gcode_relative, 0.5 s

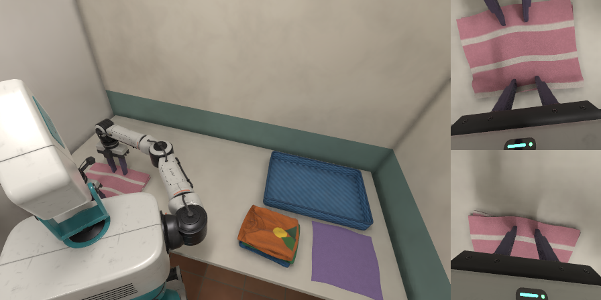R 569 10 20, -5 3 -100, -53 -85 0, 48. L 423 95 22, 18 -12 -98, -54 -84 0, 51. Base. Camera -267 -194 887, 67 -28 -69, -32 -94 7

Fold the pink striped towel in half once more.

T1 G91 G1 X0.2 Y0.2 Z-1.6 A-0.2 B-0.1 C-1.3 S31.8
T2 G91 G1 X0.2 Y-0.8 Z-2.1 A0.3 B-0.1 C-1.1 S29.7
